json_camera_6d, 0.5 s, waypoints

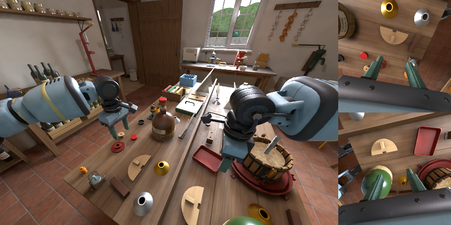R 179 154 370, 0 82 57, 40 -52 75, 56. L -213 85 502, 0 82 57, -42 51 -75, 56. Base. Camera 635, 0 -82 -57
{"right": {"position": [0.179, 0.154, 0.370], "rotation": [-0.916, -0.228, 0.329, 0.400, -0.523, 0.752], "gripper": 0.056}, "left": {"position": [-0.213, 0.085, 0.502], "rotation": [0.905, 0.243, -0.348, -0.425, 0.512, -0.746], "gripper": 0.056}, "base": [0.000, 0.000, 0.000]}

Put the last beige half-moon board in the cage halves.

{"right": {"position": [0.173, 0.164, 0.375], "rotation": [-0.917, -0.227, 0.328, 0.399, -0.524, 0.752], "gripper": 0.053}, "left": {"position": [-0.213, 0.085, 0.501], "rotation": [0.905, 0.243, -0.348, -0.425, 0.513, -0.746], "gripper": 0.056}, "base": [0.000, 0.000, 0.000]}
